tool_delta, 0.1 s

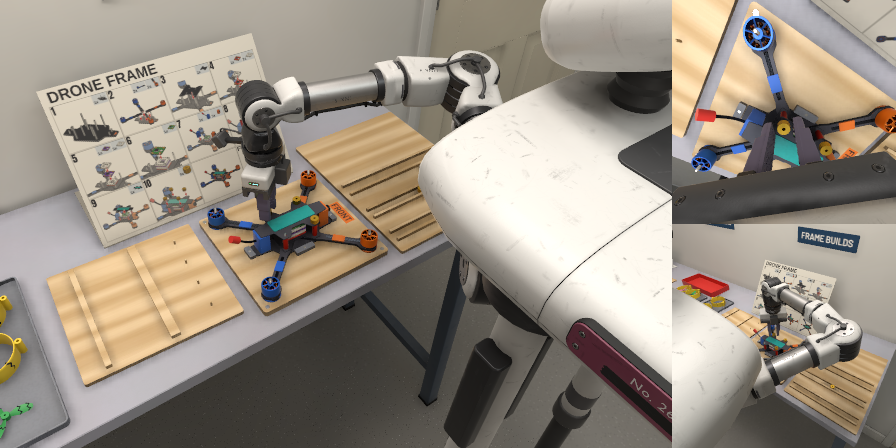R -111 727 779, 0 100 0, 20 0 98, 25. Base. Camera 800, 2 70 71, 100 -2 0

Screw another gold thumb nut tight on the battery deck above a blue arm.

R500500500500500436500
